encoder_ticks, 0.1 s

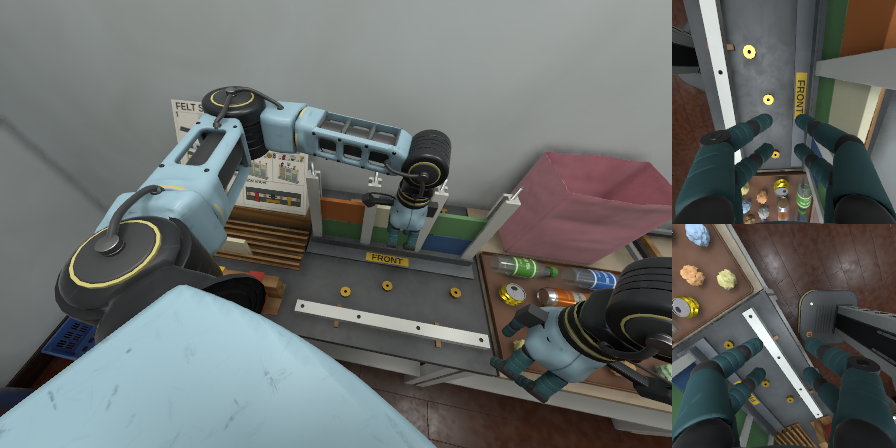R joints 92 48 -92 131 -89 89 82, 346 -125 238, 0 0 -100, -100 0 0, 42, tips 18 -29 131, 19 29 131, -19 29 131, -19 -29 131. L joints 89 45 -93 113 -95 87 98, 438 142 215, 5 2 -100, 87 50 5, 23, tips 19 19 132, 19 -20 131, -19 -19 131, -19 20 131. Torso joints 750. Base. Head 41 52. Camera 111 49 663, 46 40 -79, 65 -76 0
3097,2598,1001,3534,1032,3059,2980,42,18,-29,131,19,29,131,-19,29,131,-19,-29,131,3063,2557,988,3331,968,3034,3164,23,19,19,132,19,-20,131,-19,-19,131,-19,20,131,750,0,0,2048,2509,2643

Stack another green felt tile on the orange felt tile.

3099,2597,1003,3534,1035,3062,2981,42,18,-29,131,19,29,131,-19,29,131,-19,-30,131,3072,2728,963,3450,970,3025,3111,23,19,19,132,19,-20,131,-19,-19,131,-19,20,132,749,0,0,2048,2509,2643
